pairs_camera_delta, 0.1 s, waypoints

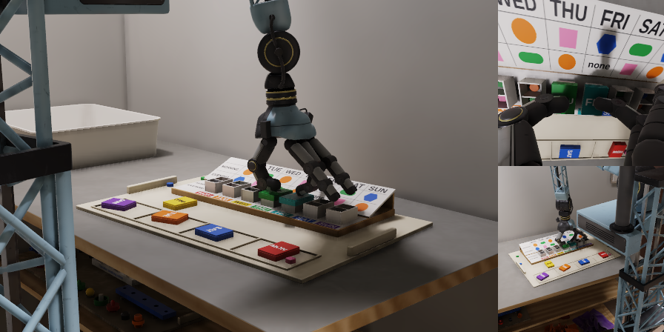R 77 54 1378, 8 98 17, 78 5 -63, 39, tips 0 -31 152, 30 124 157, 0 31 158, -30 125 157. Camera 1199, 0 -98 -22

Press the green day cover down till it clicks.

position x=+3 y=+16 z=+1 rotation rx=-1.0 ry=+0.5 rz=-1.0 grip=+5 thumb thumb_x=+0 thumb_y=-6 thumb_z=+11 index index_x=+0 index_y=+0 index_z=+0 middle middle_x=+0 middle_y=+0 middle_z=+2 ring ring_x=+0 ring_y=+0 ring_z=+0
